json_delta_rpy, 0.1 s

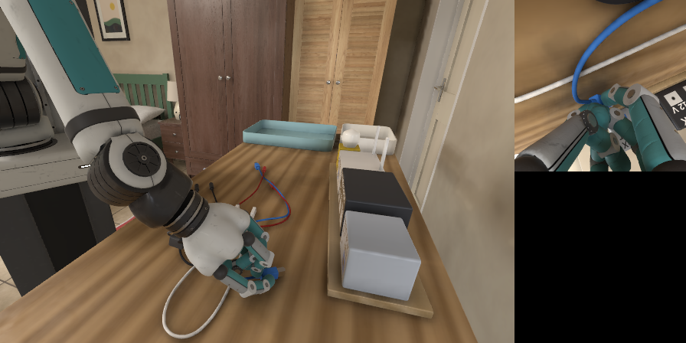R 597 323 859, 28 61 -74, 31 67 67, 21, tips 0 31 91, 12 -2 144, -2 -9 125, 8 -13 108, -12 -1 145. Base. Camera 833 140 1162, -75 52 -40, 57 82 1

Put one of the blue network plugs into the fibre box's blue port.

{"arm": {"position": {"x": -1.0, "y": -0.8, "z": 8.2}, "rotation": {"roll": 0.6, "pitch": 1.5, "yaw": -0.5}, "grip": 0.19}}
